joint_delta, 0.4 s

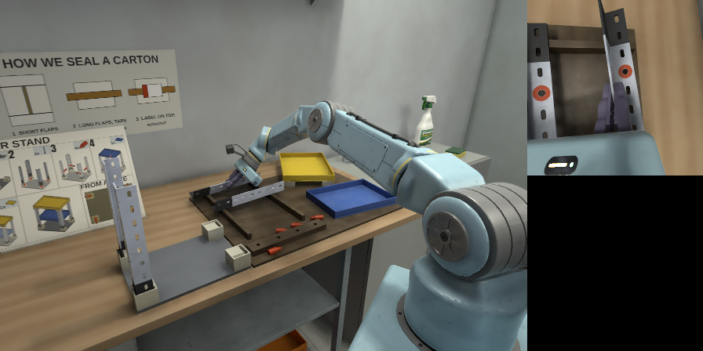R joints 39 77 17 42 14 76 29, 736 -273 51, 44 60 -67, 90 -31 31, 2. Torso joints 580. Base. Camera 90 480 480, 52 -77 -38, -83 -56 -1

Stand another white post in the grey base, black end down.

R501498500501500501499498 B500500500
